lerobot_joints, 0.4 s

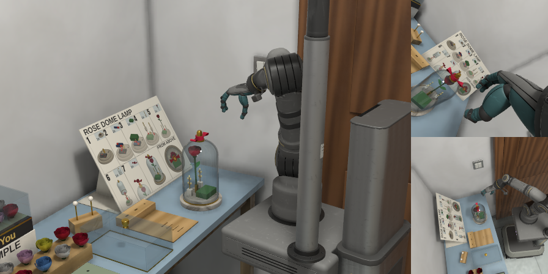R joints 75 -28 26 135 68 50 -93, 377 -151 314, 27 -13 -96, 96 11 25, 50, tips 12 8 104, 20 70 106, 6 71 105. Torso joints 568. Base. Camera -621 1214 867, 59 -73 -35, -78 -63 -2
{"j1.pos": 75.1, "j2.pos": -28.4, "j3.pos": 25.8, "j4.pos": 134.6, "j5.pos": 68.4, "j6.pos": 50.3, "j7.pos": -93.4, "grip.pos": 61, "thumb_x.pos": 12.1, "thumb_y.pos": 8.3, "thumb_z.pos": 104.1, "index_x.pos": 19.7, "index_y.pos": 70.2, "index_z.pos": 105.5, "middle_x.pos": 5.7, "middle_y.pos": 70.7, "middle_z.pos": 104.9, "t1.pos": 567.9, "forward.pos": 0.0, "left.pos": 0.0, "turn_left.pos": 0.0}

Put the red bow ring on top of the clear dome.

{"done": true}
